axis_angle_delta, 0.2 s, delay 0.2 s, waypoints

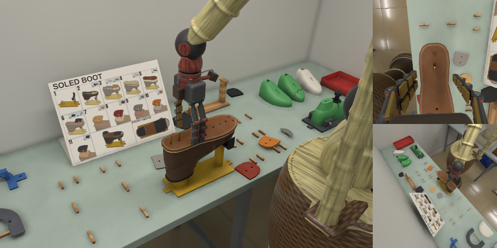R 442 218 215, 0 -1 -100, 100 -4 0, 88. Base. Camera -251 759 835, 66 -50 -56, -60 -80 2

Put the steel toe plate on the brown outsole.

position: -0.2 -8.6 2.0; rotation: 0.00 0.00 -1.00 8.8; gripper: 4.8
base: 0.0 0.0 0.0
